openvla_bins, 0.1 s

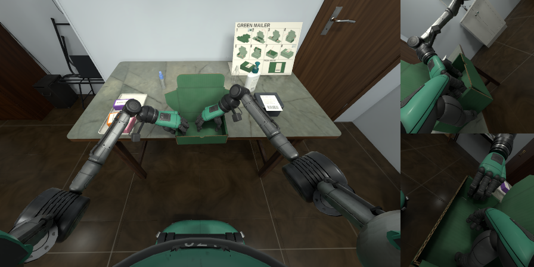R 42 -21 653, 0 61 79, -100 -2 2, 65, tips 15 11 124, 21 96 126, 4 86 124, -12 89 121, -27 92 108. L -92 -5 623, 24 41 88, -97 11 21, 17, tips 16 -27 126, 23 -61 123, 4 -59 119, -13 -57 117, -21 -38 54. Base. Head 0 45. Camera 1282, 0 -61 -79

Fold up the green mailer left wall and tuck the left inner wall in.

128 128 128 128 128 128 190 128 128 128 128 128 128 128 128 128 128 128 128 128 128 128 128 128 128 128 128 128 7 128 128 128 128 128 128 128 128 129 128 128 128 128 128 128 128 128 128 128 128
